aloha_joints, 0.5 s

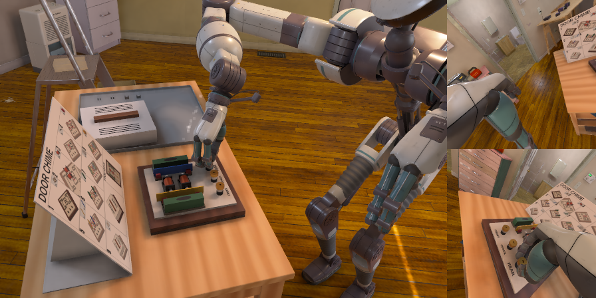R joints 139 71 -112 132 59 -56 54, 624 -233 64, -1 1 -100, 95 31 0, 11, tips 17 41 152, 33 72 154, 9 75 154. L joints 128 70 -66 129 76 -94 61, 617 291 295, 0 0 -100, -100 -9 0, 119, tips 22 14 152, 30 -130 154, 6 -130 154. Torso joints 317. Base. Camera 1180 470 732, -54 -62 -57, -78 63 5
[2.241, 1.228, -1.144, 2.257, 1.321, -1.637, 1.057, 1.00, 0.022, 0.014, 0.152, 0.030, -0.130, 0.154, 0.006, -0.130, 0.154, 2.430, 1.239, -1.952, 2.310, 1.036, -0.969, 0.935, 0.10, 0.017, 0.041, 0.152, 0.033, 0.072, 0.154, 0.009, 0.075, 0.154, 0.317, 0.000, 0.000, 0.000]

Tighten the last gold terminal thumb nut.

[2.239, 1.227, -1.145, 2.257, 1.319, -1.636, 1.058, 1.00, 0.022, 0.014, 0.152, 0.030, -0.130, 0.154, 0.006, -0.130, 0.154, 2.398, 1.167, -1.925, 2.356, 0.891, -1.225, 1.394, 0.00, 0.027, 0.077, 0.137, 0.030, 0.056, 0.147, 0.007, 0.057, 0.145, 0.317, 0.000, 0.000, 0.000]
